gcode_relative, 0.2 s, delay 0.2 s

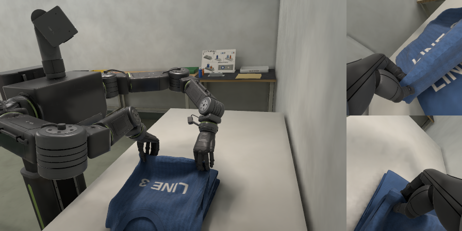R 310 109 139, 1 -7 -100, 12 99 -7, 5, tips 13 24 105, 18 41 105, 4 42 107, -11 39 103, -23 40 91. L 519 115 140, 1 -8 -100, -8 99 -8, 3, tips 15 -27 104, 18 -43 106, 6 -43 106, -11 -40 103, -24 -40 92. Base. Camera 793 -528 583, -46 82 -34, 88 47 -8

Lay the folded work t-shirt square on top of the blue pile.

T1 G91 G1 X-0.9 Y11.3 Z-10.0 A-0.1 B0.0 C0.6 S0.4
T2 G91 G1 X-1.1 Y11.3 Z-10.2 A0.0 B0.0 C0.0 S0.0
